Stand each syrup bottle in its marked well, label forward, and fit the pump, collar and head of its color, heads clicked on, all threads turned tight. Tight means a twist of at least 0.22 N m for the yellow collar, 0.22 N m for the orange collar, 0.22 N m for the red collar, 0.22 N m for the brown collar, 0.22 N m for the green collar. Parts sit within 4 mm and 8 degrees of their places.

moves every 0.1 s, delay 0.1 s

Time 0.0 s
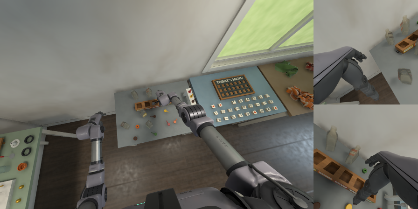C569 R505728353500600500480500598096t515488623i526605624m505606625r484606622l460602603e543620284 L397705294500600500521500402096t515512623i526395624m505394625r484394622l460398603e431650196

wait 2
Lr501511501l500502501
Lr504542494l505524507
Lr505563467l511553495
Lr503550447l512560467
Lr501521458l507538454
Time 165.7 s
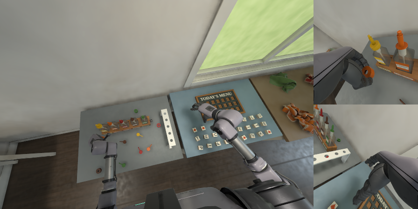C568 R577676299500600500441500581096t515488623i526605624m505606625r484606622l460602603e626628206 L403710267500600501595500470031t515477624i522432625m505432625r488457556l472459550e454653182

L514468534499460500500
L514469534499461500500
L514470535499460499500
L514473537499460499500
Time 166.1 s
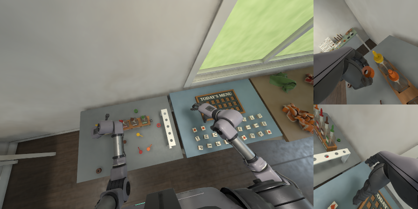C568 R577676299500600500441500581096t515488623i526605624m505606625r484606622l460602603e626628206 L408697280500600501597500526031t515477624i522432625m505432625r488457556l472459550e461653209

L514477537499462499500
L511490527499470500500
L506503515499480500500
L503507505499490499500
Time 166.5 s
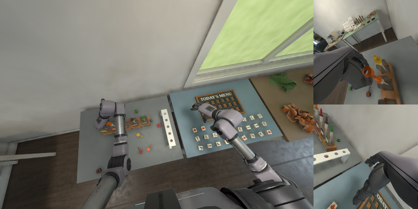C568 R577676299500600500441500581096t515488623i526605624m505606625r484606622l460602603e626628206 L413692291499600500577500564031t515477624i522432625m505432625r488457556l472459550e460647230

hold
hold
hold
L500508501
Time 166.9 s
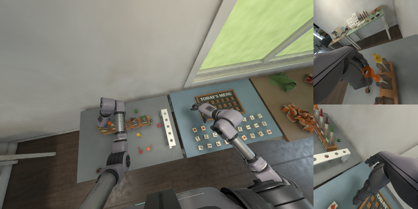C568 R577676299500600500441500581096t515488623i526605624m505606625r484606622l460602603e626628206 L413693292500600500575500566031t515477624i522432625m505432625r488457556l472459550e460646232

L500514502
L500516501
L500514500
L500512500
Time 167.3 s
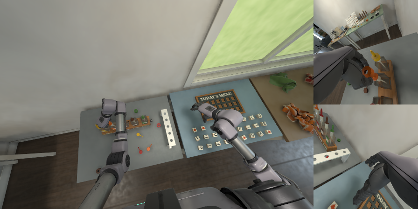C568 R577676299500600500441500581096t515488623i526605624m505606625r484606622l460602603e626628206 L413699292500600500575500566031t515477624i522432625m505432625r488457556l472459550e459646232

L500510500
L500508500
L500507500
hold
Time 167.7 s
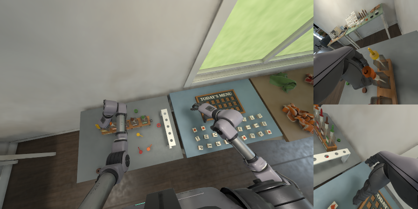C568 R577676299500600500441500581096t515488623i526605624m505606625r484606622l460602603e626628206 L413703292500600500575500566031t515477624i522432625m505432625r488457556l472459550e459646232

hold
hold
L499502500499491499500t503476493i499512497m500512496
L499505500499479499500t504475493
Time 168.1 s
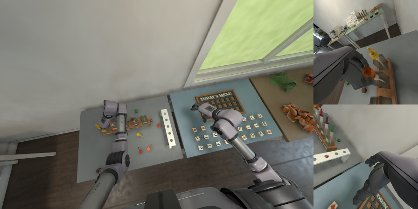C568 R577676299500600500441500581096t515488623i526605624m505606625r484606622l460602603e626628206 L413703292501600500573500569030t515477624i522432625m505432625r488457556l472459550e458646234

L498508501500463499500
L500512500500452499500t503475493
L500511500499452500500
L500507500499462500500
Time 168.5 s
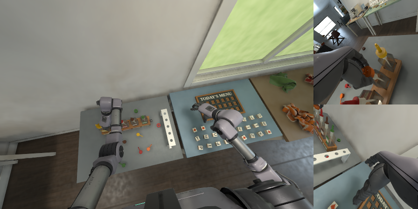C568 R577676299500600500441500581096t515488623i526605624m505606625r484606622l460602603e626628206 L413707292501600500522500598030t516477624i522432625m505432625r488457556l472459550e449638246

L500504499500484499500
L500502499500507499500
L501501500500528499500
L501501501500542500500
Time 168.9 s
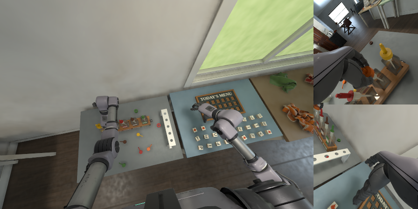C568 R577676299500600500441500581096t515488623i526605624m505606625r484606622l460602603e626628206 L413708292502600500523500597030t516477624i522432625m505432625r488457556l472459550e449638246

L500502500501553500500
L500502500501559500500
L501501500500561500500
L501501500500563501500
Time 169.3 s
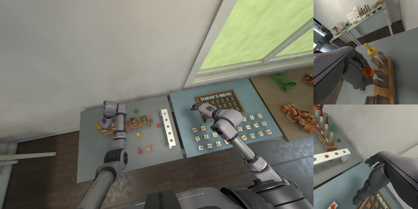C568 R577676299500600500441500581096t515488623i526605624m505606625r484606622l460602603e626628207 L413708292502600499584499554030t516477624i522432625m505432625r488457556l472459550e459647230

L501502500500563501500
L501502499501563501500t501476493m500512495
L501501499501562500500
L501501499501562500500
